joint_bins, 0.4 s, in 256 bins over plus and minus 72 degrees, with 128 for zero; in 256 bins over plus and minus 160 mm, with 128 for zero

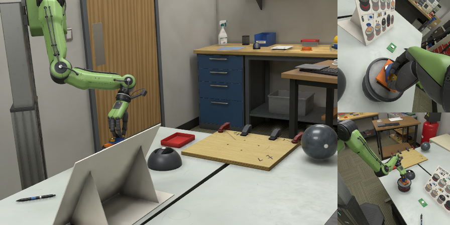R joints -2 30 82 -102 126, 306 -464 883, 1 -1 -100, -65 -76 0, 17, tips 16 29 124, 23 61 125, 6 63 125, -10 40 63. Torso joints 904. Base. Camera 133 -2298 1446, 20 95 -25, 97 -22 -5

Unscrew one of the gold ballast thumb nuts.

100 139 150 174 79 7 127 132 127 128 127 128 128 127 129 128 128 125 128 128 128 128
